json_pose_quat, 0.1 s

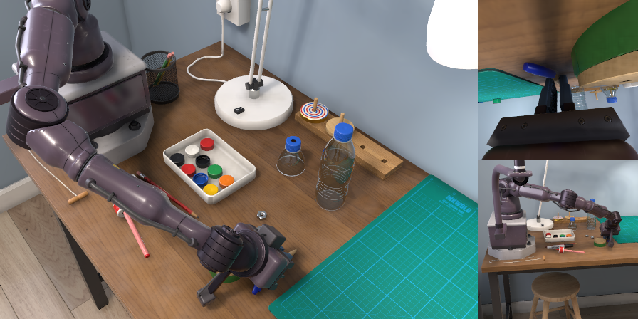R 505 63 21, 0 64 -77, -100 1 0, 9. Camera 800 -269 691, -54 46 -70, 65 76 0
{"arm": {"position": [0.505, 0.063, 0.021], "rotation": [0.241, -0.663, 0.667, 0.240], "gripper": 0.009}}

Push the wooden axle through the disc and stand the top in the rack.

{"arm": {"position": [0.505, 0.063, 0.023], "gripper": 0.000}}
